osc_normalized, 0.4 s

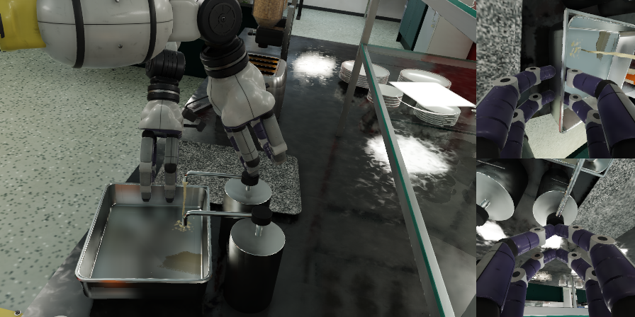R 937 137 1148, 36 22 -91, -54 84 0, 0, tips 29 -12 234, 29 8 233, -29 10 233, -29 -10 233. L 686 156 973, 18 -56 -81, 25 -77 59, 1, tips 29 13 233, 29 -13 233, -29 -13 233, -29 13 233. Camera 1007 -610 1606, -14 84 -53, 97 23 11

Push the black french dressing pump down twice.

[0.001, -0.003, -0.052, 0.000, 0.000, 0.000, 1.00, 0.000, 0.027, -0.019, 0.000, -0.040, -0.026, 0.000, -0.035, -0.026, 0.000, 0.035, -0.026, 0.000, 0.002, 0.000, 0.000, 0.000, 0.000, 1.00, 0.000, 0.000, 0.000, 0.000, 0.000, 0.000, 0.000, 0.000, 0.000, 0.000, 0.000, 0.000]
